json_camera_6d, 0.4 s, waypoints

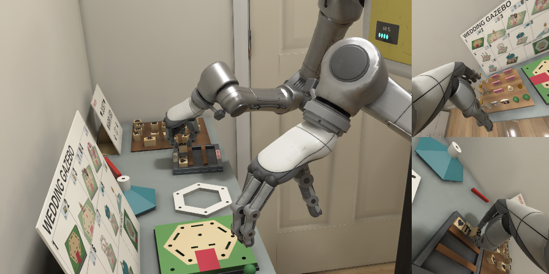R -67 18 1314, 3 71 70, -100 7 -2, 10, tips 16 32 134, 17 67 135, 7 48 68, -12 47 60. L 104 117 675, 5 92 40, 91 -21 36, 104, tips 9 10 133, 25 -112 135, 6 -113 135, -11 -113 131. Base. Camera 596, -5 -92 -39
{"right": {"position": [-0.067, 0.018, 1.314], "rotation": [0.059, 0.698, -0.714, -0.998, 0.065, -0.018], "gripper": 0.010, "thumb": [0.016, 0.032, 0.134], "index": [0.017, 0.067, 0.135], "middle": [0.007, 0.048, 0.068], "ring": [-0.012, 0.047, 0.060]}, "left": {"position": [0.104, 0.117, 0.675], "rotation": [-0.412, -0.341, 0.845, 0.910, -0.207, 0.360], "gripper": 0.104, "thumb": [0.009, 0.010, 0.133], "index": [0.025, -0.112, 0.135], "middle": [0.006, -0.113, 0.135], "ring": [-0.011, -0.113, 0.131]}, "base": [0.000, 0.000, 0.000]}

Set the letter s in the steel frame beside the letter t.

{"right": {"position": [-0.068, 0.023, 1.316], "rotation": [0.043, 0.711, -0.702, -0.998, 0.058, -0.002], "gripper": 0.000, "thumb": [0.016, 0.043, 0.131], "index": [0.018, 0.057, 0.132], "middle": [0.007, 0.048, 0.068], "ring": [-0.012, 0.047, 0.060]}, "left": {"position": [0.104, 0.117, 0.675], "rotation": [-0.412, -0.342, 0.845, 0.910, -0.206, 0.361], "gripper": 0.104, "thumb": [0.009, 0.010, 0.133], "index": [0.025, -0.112, 0.135], "middle": [0.006, -0.113, 0.135], "ring": [-0.011, -0.113, 0.131]}, "base": [0.000, 0.000, 0.000]}
